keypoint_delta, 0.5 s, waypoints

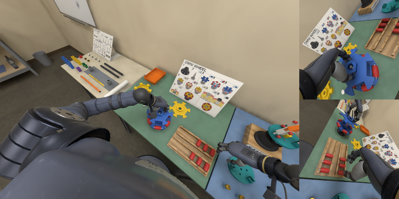R 358 545 59, 0 100 0, -55 0 83, 30, tips 15 24 124, 24 70 125, 7 69 125, -10 40 66, -21 39 60. L 65 553 302, 0 100 -1, -93 0 -37, 43, tips 15 -18 124, 23 -76 126, 7 -76 125, -10 -42 56, -22 -42 51. Base. Camera 1522, 0 81 58, 100 0 0

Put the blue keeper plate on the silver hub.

R500500499502499497497499504t500500500i500499500m500500500l500500500 L499535500515500506489500494t501479496i499511498m500511497r500500500l500500500 B500500500
